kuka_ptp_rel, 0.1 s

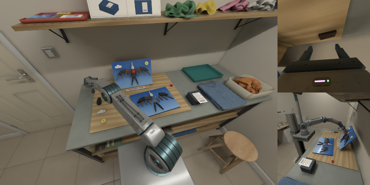R joints -29 73 9 41 -63 44 -99, 821 343 899, 73 -17 -66, 22 98 -1, 78. Torso joints 532. Base. Head -14 47. Camera 1 131 1543, 66 -17 -73, -25 -97 0

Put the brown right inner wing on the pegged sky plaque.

PTP_REL {A1 -0.16, A2 1.21, A3 0.08, A4 -1.58, A5 0.19, A6 0.20, A7 -0.44}
